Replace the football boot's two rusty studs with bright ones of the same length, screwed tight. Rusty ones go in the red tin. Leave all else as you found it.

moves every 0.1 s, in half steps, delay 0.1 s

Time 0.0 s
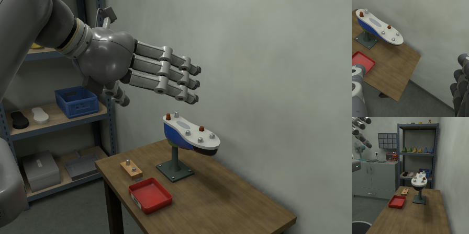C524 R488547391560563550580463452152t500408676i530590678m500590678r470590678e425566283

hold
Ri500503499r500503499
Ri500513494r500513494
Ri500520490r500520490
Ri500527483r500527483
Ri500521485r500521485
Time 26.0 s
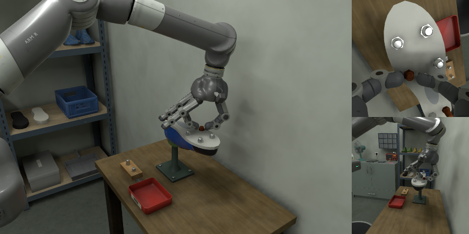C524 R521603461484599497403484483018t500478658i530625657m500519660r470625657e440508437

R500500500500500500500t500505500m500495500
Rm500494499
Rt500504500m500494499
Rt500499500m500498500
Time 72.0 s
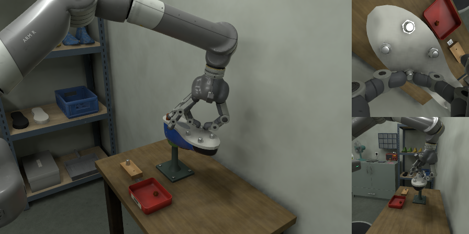C524 R521602462484599503403484517010t500481659i530594677m500514661r470608670e440506436

R499500502500430500500t500495500i500509496m500507500r500505497
R500498500500412500500t500496499i500519490m500504500r500508494
R501498498500402500500t500499499i500519489m500502499r500506495
R500498500500398500500t500501499i500515490r500512491
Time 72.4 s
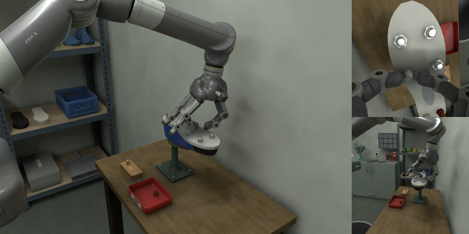C524 R521602461485599493412484456020t500476658i530610668m500520661r470611668e441507436

R499500502500398500500i500511491r500512490
R500500500500400500500i500509492
R498500499500400500500i500507494r500508493
R498500499501398498500r500505496
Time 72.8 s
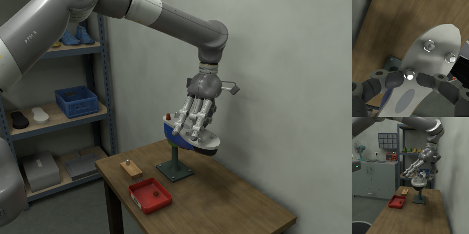C524 R521603461494599485469484406019t500478658i530622659m500520660r470620661e439503434

R498500499501398498500r500505496
R498498499500400500500
R500500500500400500500
R500500500500398500500r500502498
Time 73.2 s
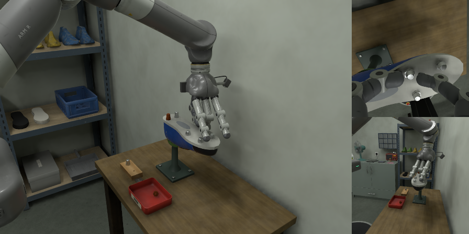C524 R521602461506599485536484408019t500478658i530625657m500520660r470623658e437497430

R498498499500398500500
R499498498500400500500
R501500498500400500500
R500500500500426500500
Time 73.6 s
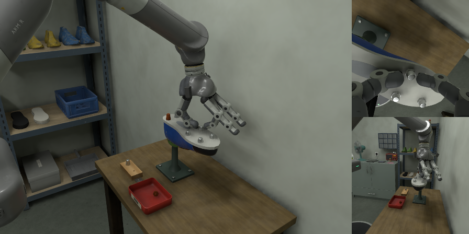C524 R521603461516599494594483469019t500478658i530625657m500520660r470623659e436488419

R500498500502468501500
hold
hold
Rt500501500m500499500r500502498
